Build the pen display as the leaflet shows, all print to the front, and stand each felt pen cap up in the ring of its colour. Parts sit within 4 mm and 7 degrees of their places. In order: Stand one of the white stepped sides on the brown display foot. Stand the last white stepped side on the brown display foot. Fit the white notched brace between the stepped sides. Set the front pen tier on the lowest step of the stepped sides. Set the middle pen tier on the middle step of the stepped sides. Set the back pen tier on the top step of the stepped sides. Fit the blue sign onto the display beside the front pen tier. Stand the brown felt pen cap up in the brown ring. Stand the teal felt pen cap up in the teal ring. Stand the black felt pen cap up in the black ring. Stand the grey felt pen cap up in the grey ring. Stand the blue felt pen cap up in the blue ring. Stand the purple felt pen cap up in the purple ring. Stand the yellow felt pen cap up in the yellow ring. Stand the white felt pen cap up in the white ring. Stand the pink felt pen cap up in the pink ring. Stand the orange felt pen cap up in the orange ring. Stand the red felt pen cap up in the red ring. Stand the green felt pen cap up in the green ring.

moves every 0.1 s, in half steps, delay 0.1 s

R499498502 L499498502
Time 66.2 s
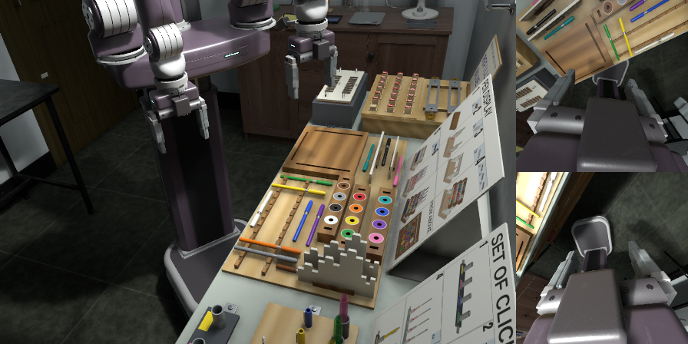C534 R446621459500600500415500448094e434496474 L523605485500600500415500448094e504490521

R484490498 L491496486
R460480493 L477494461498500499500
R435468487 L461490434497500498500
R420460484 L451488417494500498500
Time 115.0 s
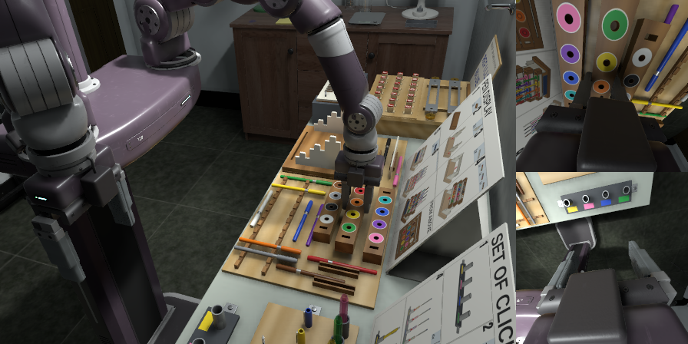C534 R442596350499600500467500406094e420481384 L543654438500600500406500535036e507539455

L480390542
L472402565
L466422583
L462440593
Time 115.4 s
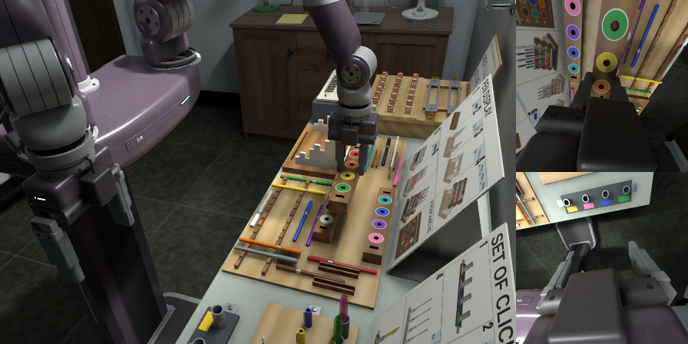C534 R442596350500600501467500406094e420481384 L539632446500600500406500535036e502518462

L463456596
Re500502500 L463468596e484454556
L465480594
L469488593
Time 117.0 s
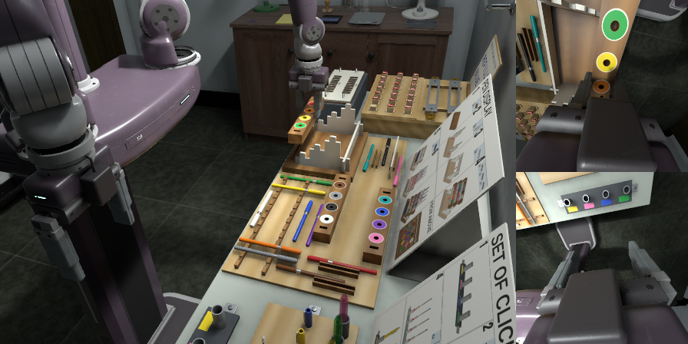C534 R442596350500600500467500406094e420482384 L522637515499600500406500534036e501514508

L508530506
L502508501
hold
L498496501
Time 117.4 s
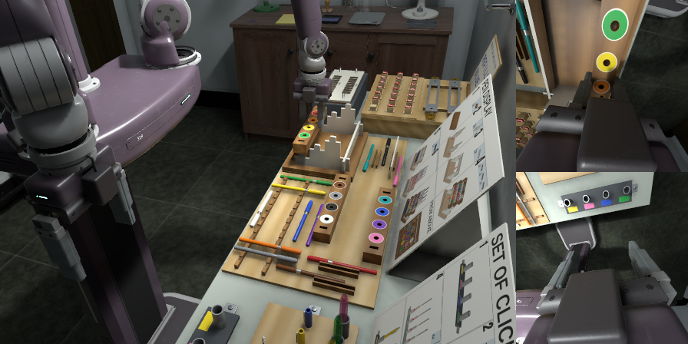C534 R442596350500600500467500406094e420482384 L525645517500600500406500534036e504521510

hold
hold
L501500498
L503502495
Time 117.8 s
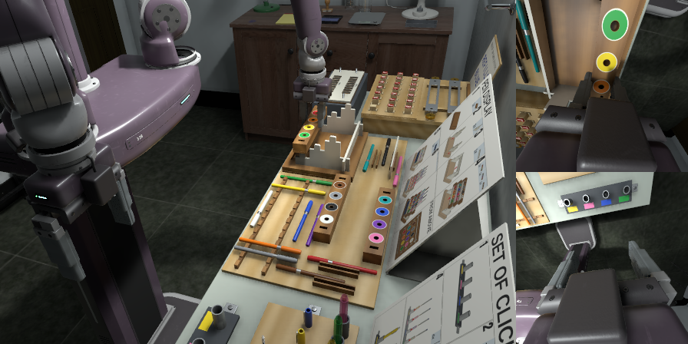C534 R442596350500600500467500406094e420482384 L525645517500600500406500534036e504521510

L503504495
L499504498
L498506501
L498506501
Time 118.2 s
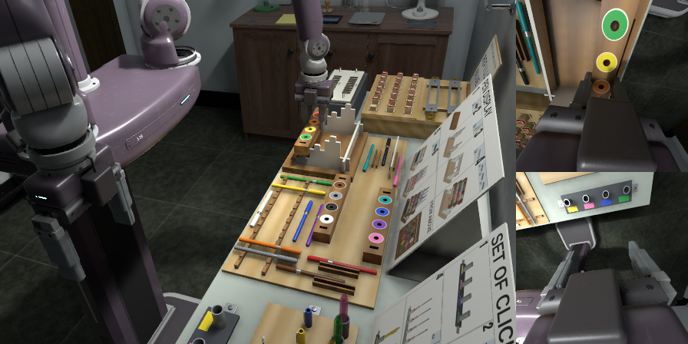C534 R442596350500600500467500406094e420482384 L525646517500600500406500534036e505522509

L498506499
L498508499
hold
L498508501
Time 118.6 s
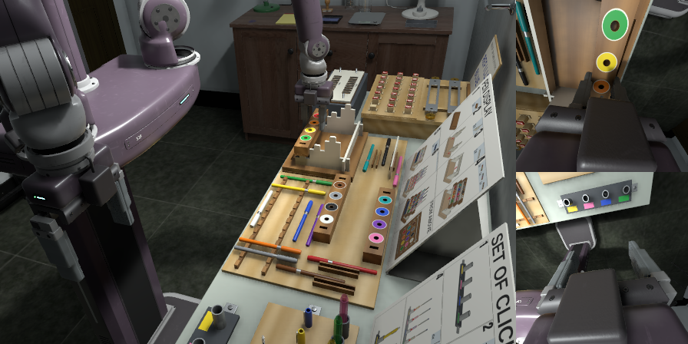C534 R441596350500600500467500406094e420482384 L525647517500600500406500534036e505523510

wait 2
L498502501
L498496501
L498494501
L498496501
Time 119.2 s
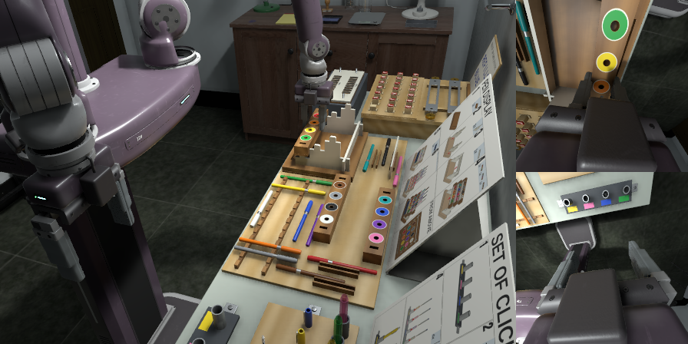C534 R442596350500600500467500406094e420482384 L525647517500600500406500534036e505523510

L498500501
L498504501
L498506501
L498508501
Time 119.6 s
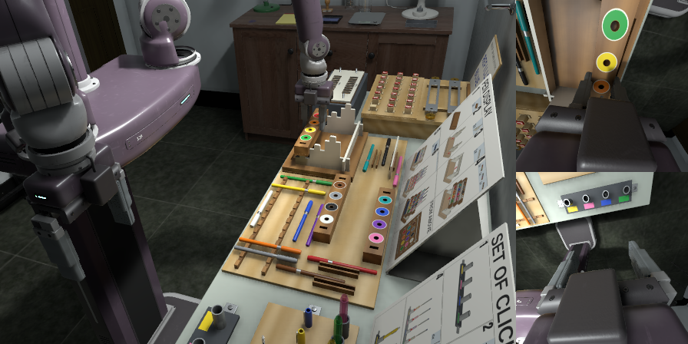C534 R442596350500600500467500406094e420482384 L525647517500600500406500534036e505523510

hold
hold
hold
L498502501
L498496501
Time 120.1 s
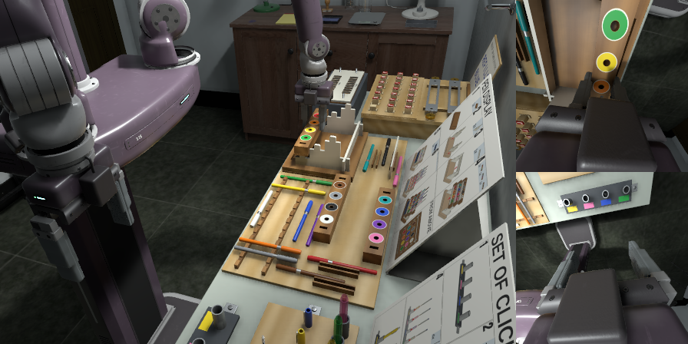C534 R441596350500600500467500406094e420482384 L525647517500600500406500534036e505523510

L498494499
L497496497
L495500497
L498504499
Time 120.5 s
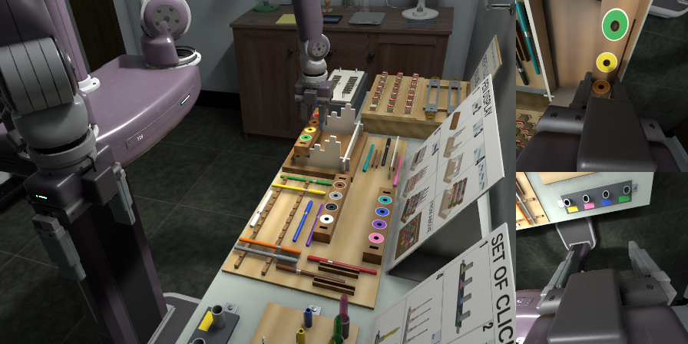C534 R442596350500600500467500406094e420482384 L525646517500600500406500534036e505522509

L498506499
L498506499
hold
hold
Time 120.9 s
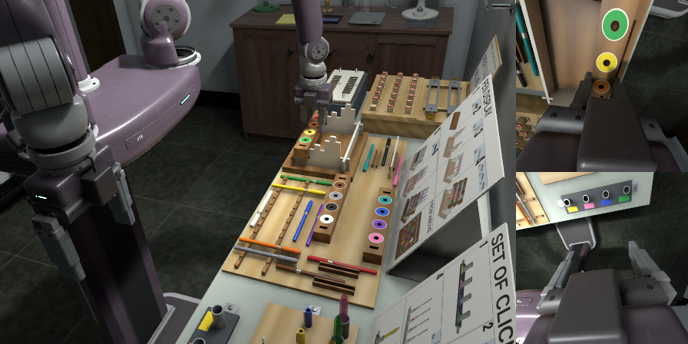C534 R442596350500600500467500406094e420482384 L525648516500600500406500534036e506524509

hold
L501504502
L501510502
L498510501
L498508501
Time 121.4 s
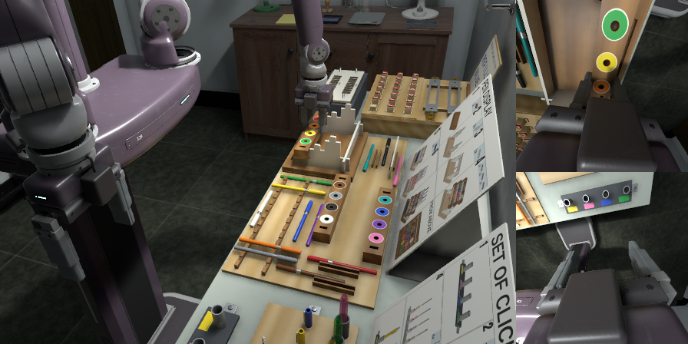C534 R442596350500600500467500406094e420482384 L525649517500600500406500534036e506525510

hold
hold
hold
L498502501499500498510
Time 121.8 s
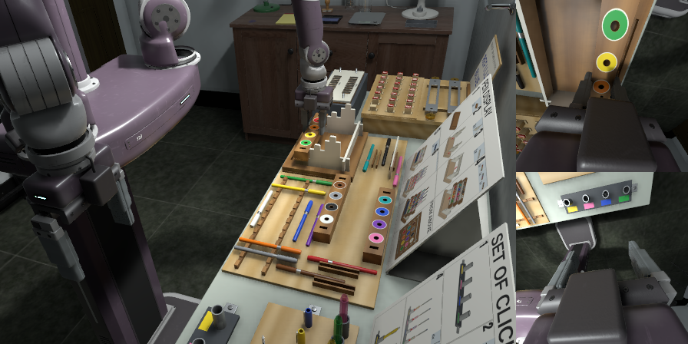C534 R442596350500600500467500406094e420482384 L525650517500600500406500534036e507526510

L498502501499500498508
L498502501500500500500
hold
hold
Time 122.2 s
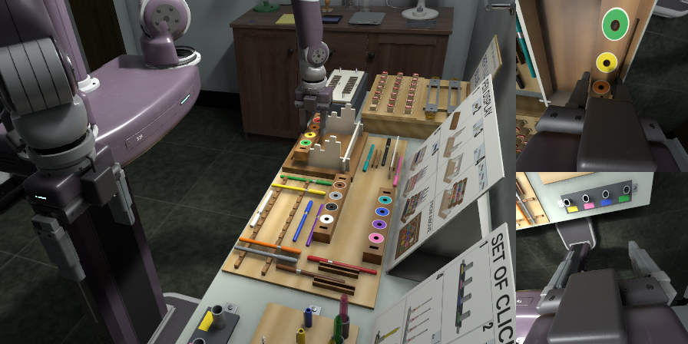C534 R442596350500600500467500406094e420482384 L525651517500600500406500534044e507526510

hold
L498466499
L498434492500500500503
L501416473
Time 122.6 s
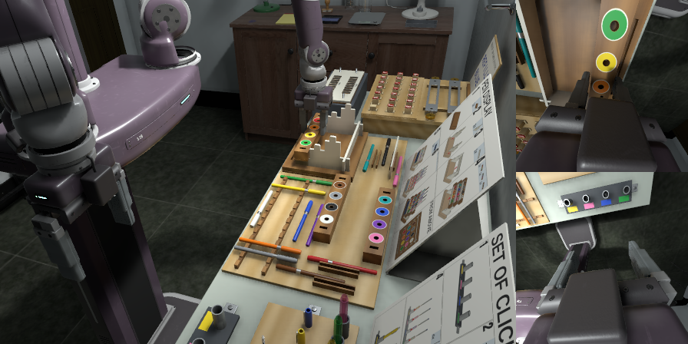C534 R442596350499600500467500406094e420482384 L525649517500600500406500534044e506524510

L504418451
L509434433
L513456422
L516474417
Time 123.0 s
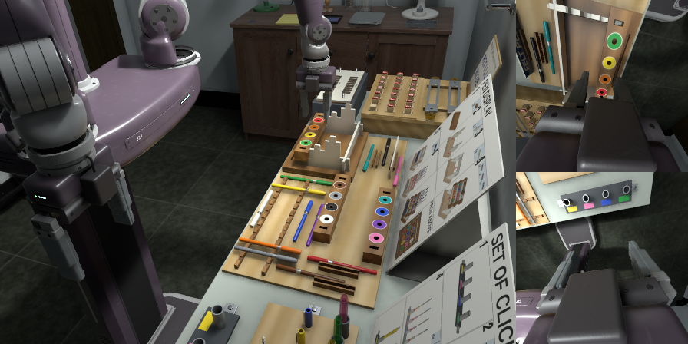C534 R442596350500600500467500406094e420482384 L527633508500600501406500534047e500511501

L516486417498500501494
L517494417
L519500414
L522506411
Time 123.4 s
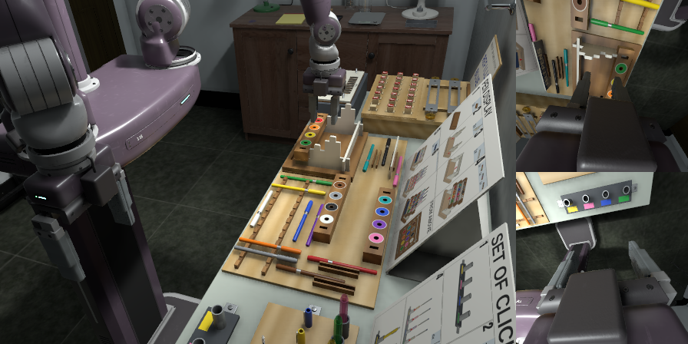C534 R442596350499600500467500406094e420482384 L530629491500600501406500534041e500509490

L524512409
L526518408498500501500
L529524407
L535528404
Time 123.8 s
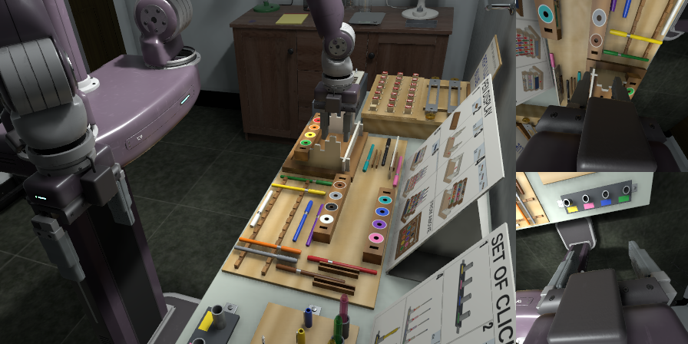C534 R442596350500600500467500406094e420482384 L536632472500600501406499534041e503513477

L539534403
L543542402
L545548405
L547552411
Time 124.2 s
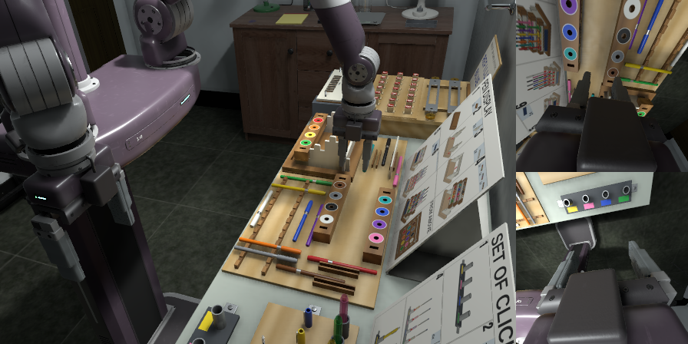C534 R442596350500600500467500406094e420482384 L544640452499600501406499534041e507525465

L548556421
L539552444
L528542466
L514524484
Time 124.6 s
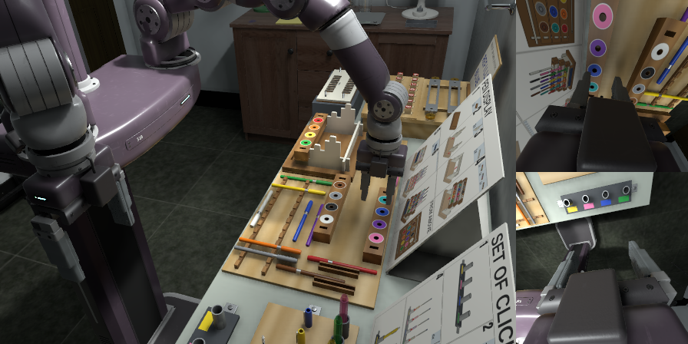C534 R442596350500600500467500406094e420482384 L553650437499600501406499534041e511544456

hold
hold
hold
hold
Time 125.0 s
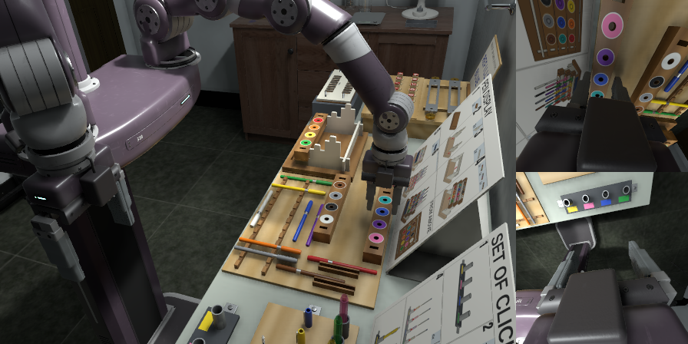C534 R442596350500600500467500406094e420482384 L556654434500600500406500534041e511548455

hold
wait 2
L501498502
hold
hold
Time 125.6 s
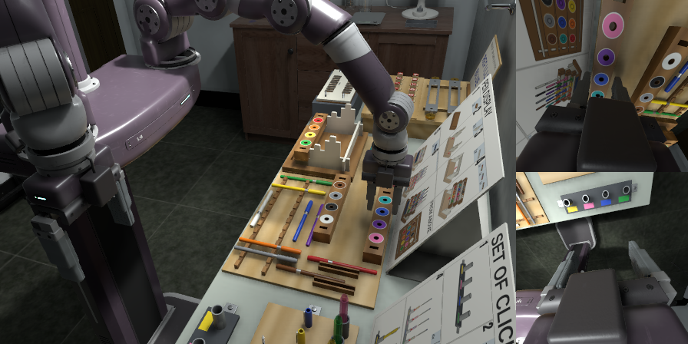C534 R442596350500600500467500406094e420482384 L556654434500600500406500534041e511548455

hold
L501514502
L501528504500502500500
L499528504
L499518502
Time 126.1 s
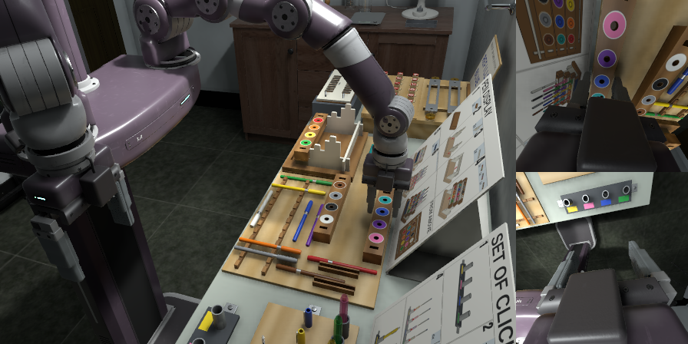C534 R442596350500600500467500406094e420482384 L557657434499600500406499535041e511552455

L498510501
L498506501
hold
hold
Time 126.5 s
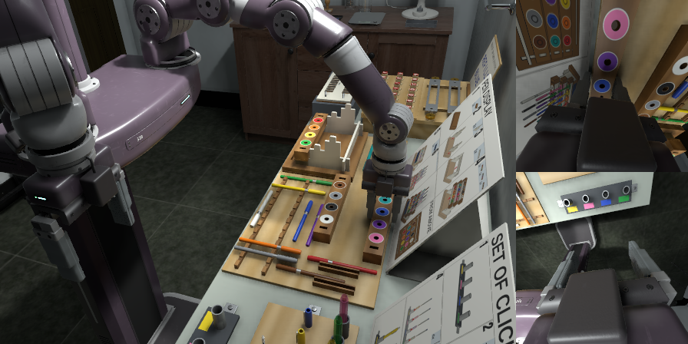C534 R442596350500600500467500406094e420482384 L557661434500600500406500535041e512554455

L499498502500500500460
hold
hold
hold
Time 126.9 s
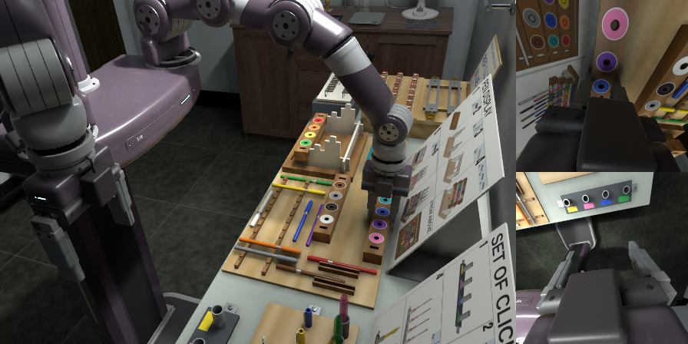C534 R442596350500600500467500406094e420482384 L557661434500600500406499535036e512555455

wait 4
L486472502
L469446502
L437436506
L408442514
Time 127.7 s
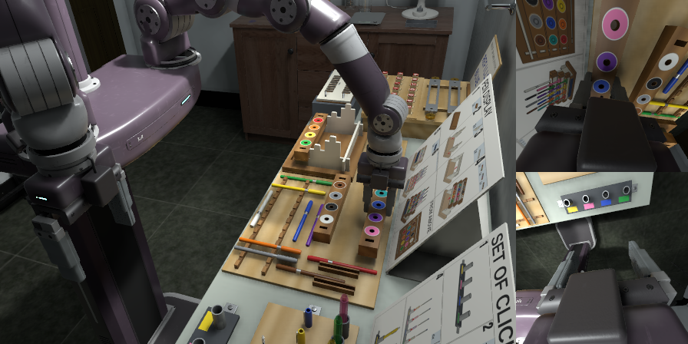C534 R442596350499600500467500406094e420482384 L553654434500600500406500535036e510547455

L393446524
L389450533
L392456547501498502500
L398458562
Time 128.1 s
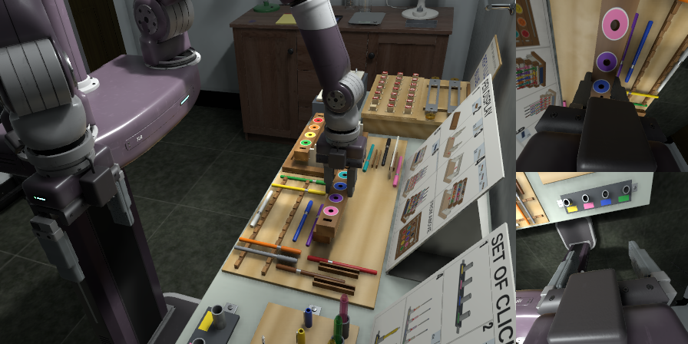C534 R442596350499600501467500406094e420482384 L531644439501600500406501535036e502527455

L413462577
Re500502500 L428466587e483446544
L450472592
L472480590
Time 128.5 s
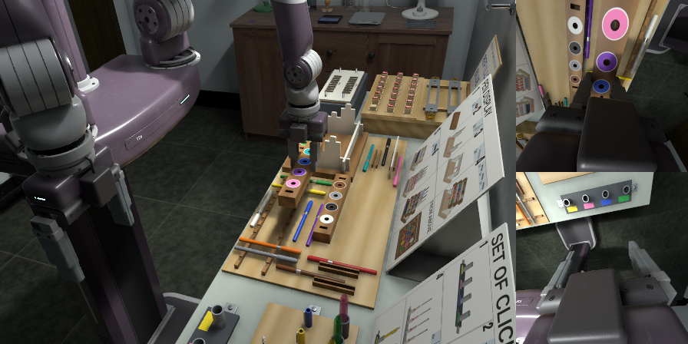C534 R442596350500600501467500406094e420482384 L515637453500600500406501534036e495513462

L489486584
L500490579
L507492575
L512494571
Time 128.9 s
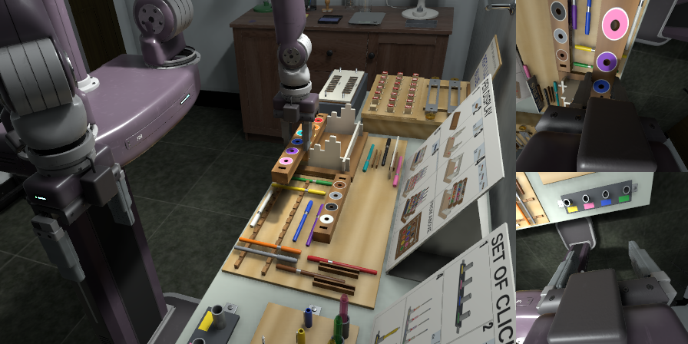C534 R442596350500600501467500406094e420482384 L512634472500600500406500534036e496508474

L519496572
L523498572
L528498573
L536500573
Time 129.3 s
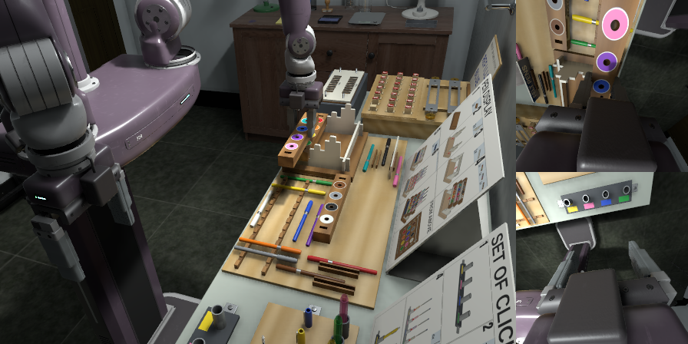C534 R442596350500600501467500406094e420482384 L516633486499600499406500534036e498508486

L543500576
L548502579
L552504581
L555506576
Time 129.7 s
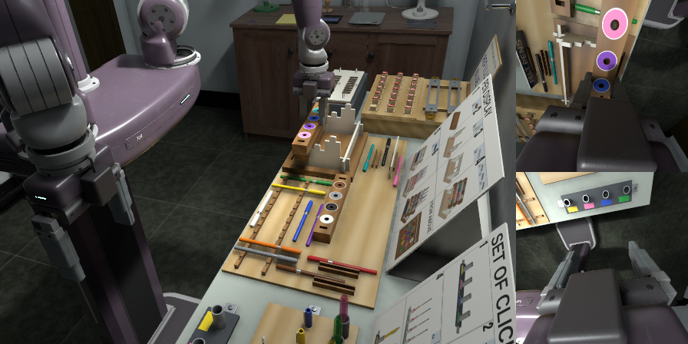C534 R442596350500600500467500406094e420482384 L525634502499600499406500534036e501511497

L545510561
L532514543
L518510522
hold
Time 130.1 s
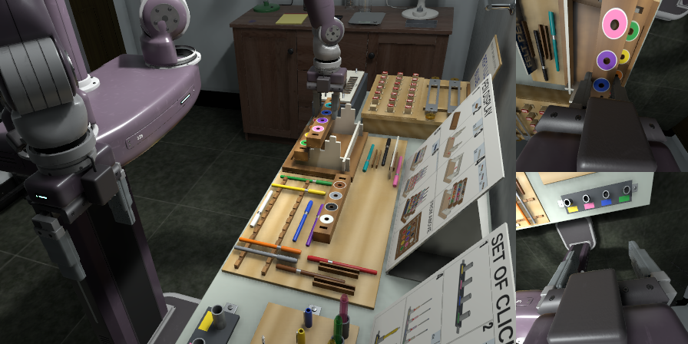C534 R442596350500600500467500406094e420482384 L534637514499600500406500534036e504516505

hold
hold
hold
hold
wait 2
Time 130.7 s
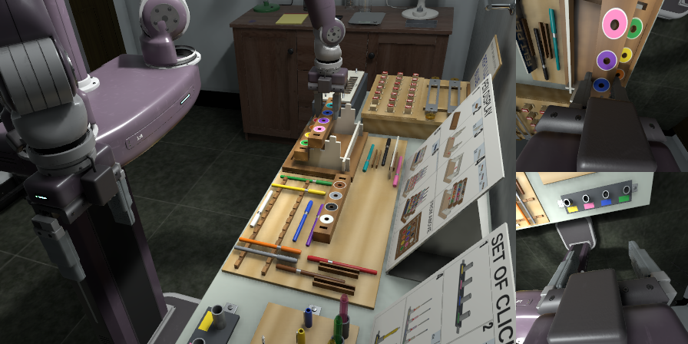C534 R442596350500600500467500406094e420482384 L534637514500600500406500534036e505517506

hold
L496496499
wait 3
L500498500496500501500
L503500497492500502500
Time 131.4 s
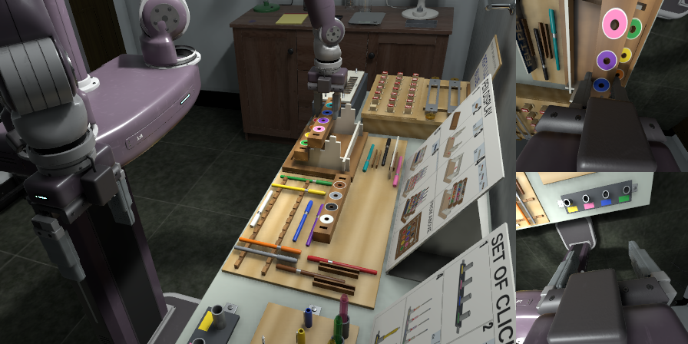C534 R442596350500600500467500406094e420482384 L534637514500600500406500534036e504517505

L501502498492500502500
L500502500
L498502501
L498504499
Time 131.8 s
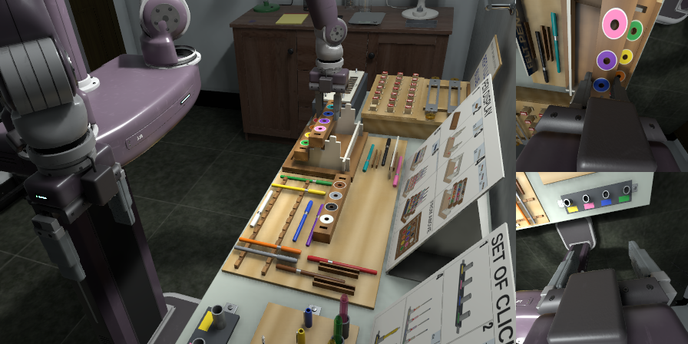C534 R442596350500600500467500406094e420482384 L535638513498600496406500534036e505518507

L498506499
L498506501
hold
L498498501
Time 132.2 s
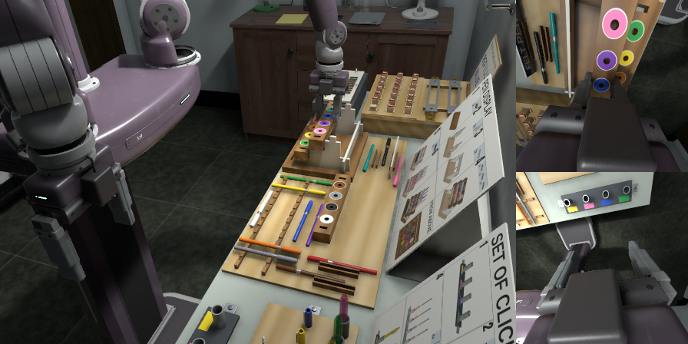C534 R442596350500600500467500406094e420482384 L535640513498600496406500534036e506520507

hold
hold
L498504501
L498510501
L498510499
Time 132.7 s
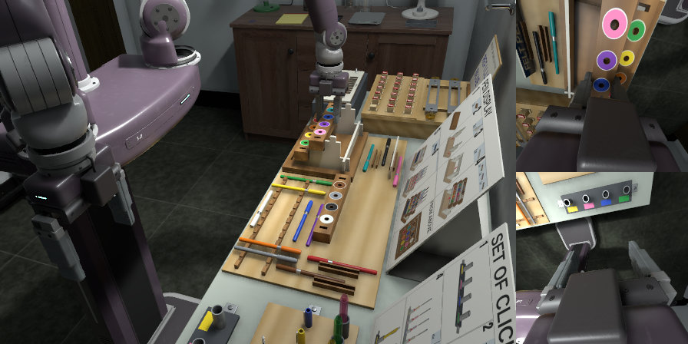C534 R442596350500600500467500406094e420482384 L535641513498600496406500534036e506520507

L498508499
hold
hold
hold
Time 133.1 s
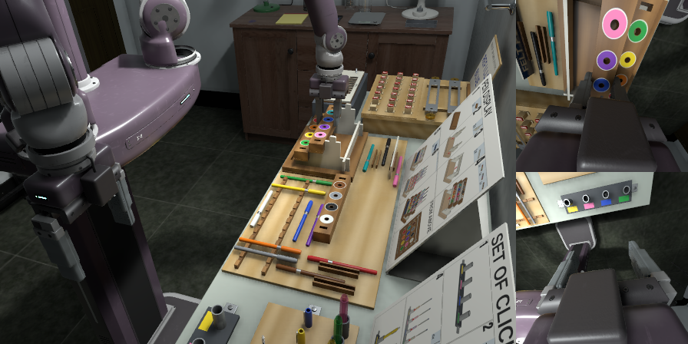C534 R442596350500600500467500406094e420482384 L535642513498600496406500534036e507522507

L498500501500502500510
L498500501500502500508
L498500501500500500500
hold
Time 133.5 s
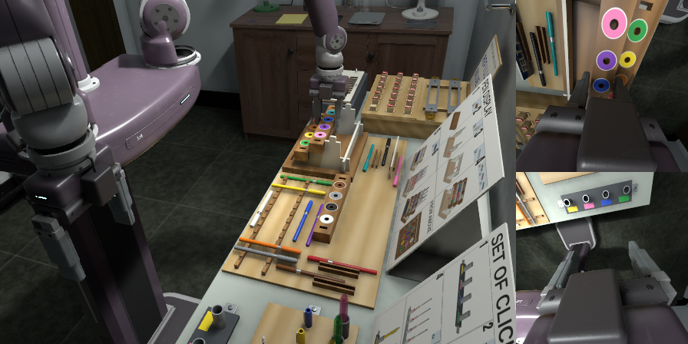C534 R442596350500600500467500406094e420482384 L535643513498600496406500535044e507522507

hold
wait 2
L497468495
L496440485502500499506
L493436458
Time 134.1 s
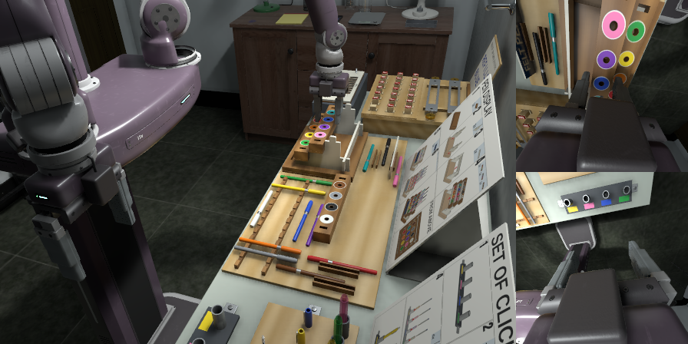C534 R442596350499600500467500406094e420482384 L535638513498600496406500535044e506520507

L490450432
L493468419502500499500
L492482415
L492492415
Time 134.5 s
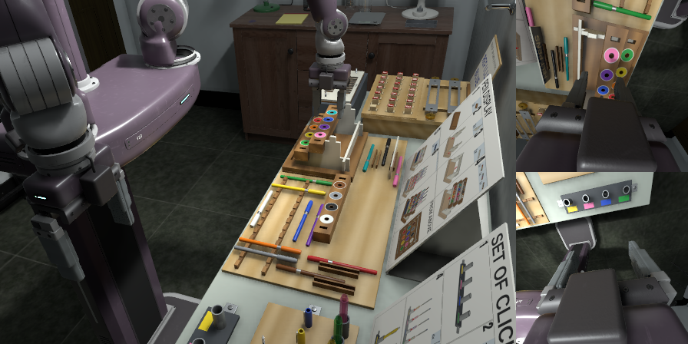C534 R442596350500600500467500406094e420482384 L534629499499600498406500535050e502511497

L493500417500500500500
L495508417
L495516417500500500500
L495524417
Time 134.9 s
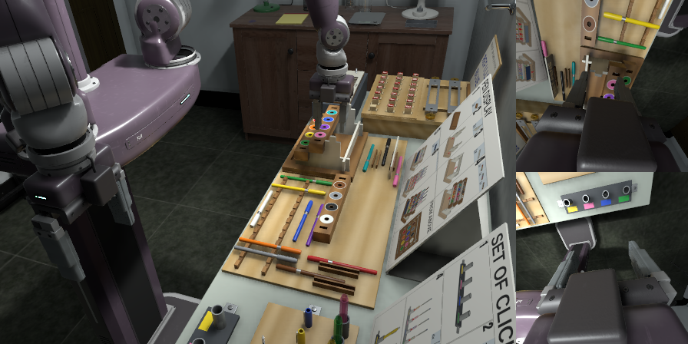C534 R442596350499600500467500406094e420482384 L533630481499600499406499535050e502510485

L495530417499500498500
L495540417
L497552418500500500500
L499564424
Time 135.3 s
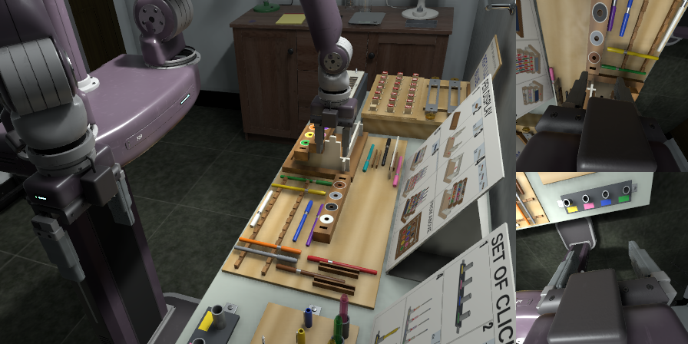C534 R442596350500600500467500406094e420482384 L532638464499600500406499535050e503516473

L499570432
L500566452
L499554473
L499532490
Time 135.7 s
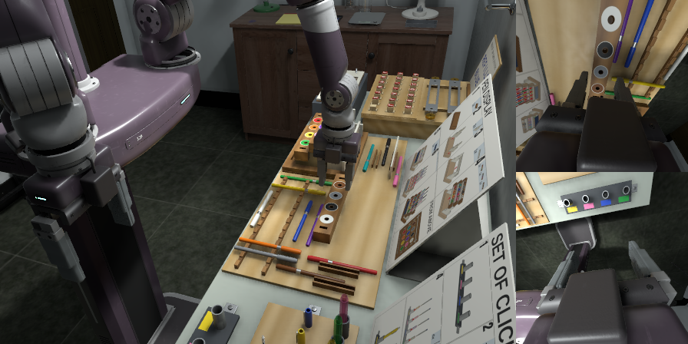C534 R442596350500600500467500406094e420482384 L533651451499600501406499535050e506529462

hold
hold
L498500501499500498500
L498500501
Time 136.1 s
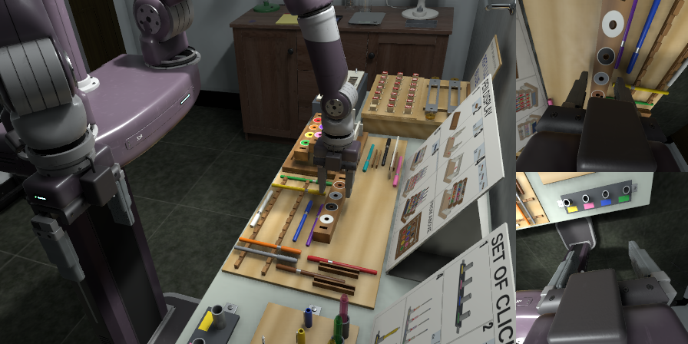C534 R442596350500600500467500406094e420482384 L533654450499600500406499534050e507533461

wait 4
L501498502
hold
hold
L499498502
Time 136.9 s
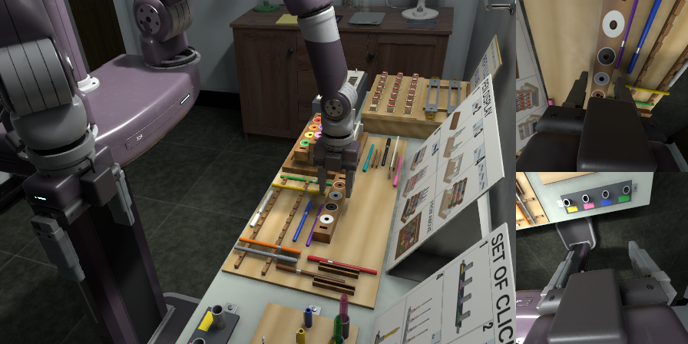C534 R442596350500600500467500406094e420482384 L533654450500600500406500535050e507533461

hold
L499502502
L498514501
L498526501
L498526501502500499500
L499518502
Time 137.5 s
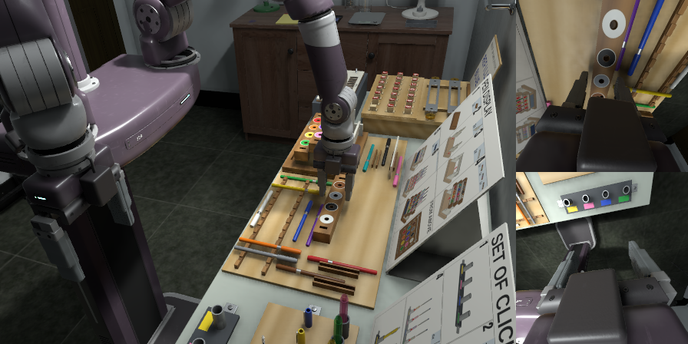C534 R442596350500600500467500406094e420482384 L533657450500600500406500534050e508535461

L499510502500500500500
L499504502
hold
L498500501
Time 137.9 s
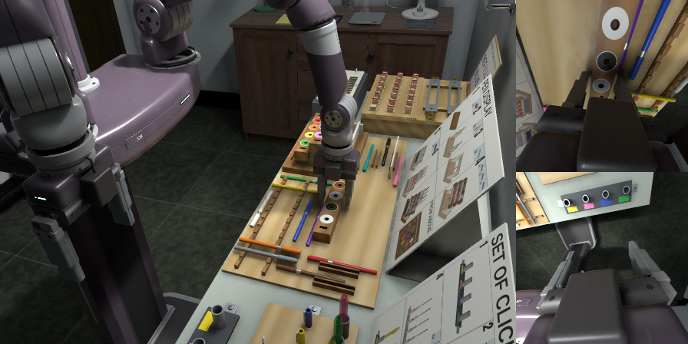C534 R442596350500600500467500406094e420482384 L533660451500600501406499534050e508538460

L498500501500500500460
L498498501500500500460
L498498501500500500460
L499498502500500500490
